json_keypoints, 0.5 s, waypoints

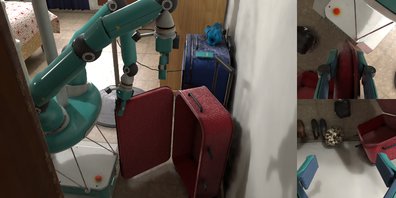R 551 -161 960, 0 0 -100, 0 100 0, 96. L 308 75 575, -27 -22 -94, -61 79 -1, 31. Camera 615 -963 1420, -12 80 -58, 99 14 -1
{"right": {"points": [551.5, -161.5, 1079.6, 551.4, -219.4, 959.5, 551.4, -103.5, 959.6]}, "left": {"points": [340.2, 101.4, 687.9, 292.4, 95.4, 575.1, 323.5, 55.1, 575.6]}}

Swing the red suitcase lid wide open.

{"right": {"points": [551.3, -161.3, 1079.5, 551.3, -219.3, 959.5, 551.3, -103.3, 959.5]}, "left": {"points": [335.2, 107.3, 687.9, 288.1, 102.5, 575.1, 316.0, 64.0, 575.1]}}
